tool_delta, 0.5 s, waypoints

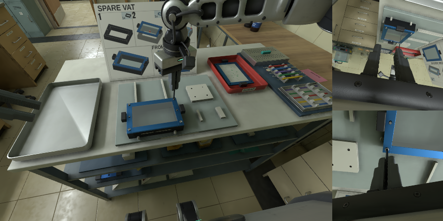R 26 301 357, 0 100 0, -86 0 -50, 3. L -295 229 190, 76 63 14, -18 0 98, 24. Base. Head -10 50. Camera 412, 0 77 64, 100 0 0

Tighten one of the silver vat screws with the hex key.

R500498502500500538497 L500500500500500500500 B500500500 E501499
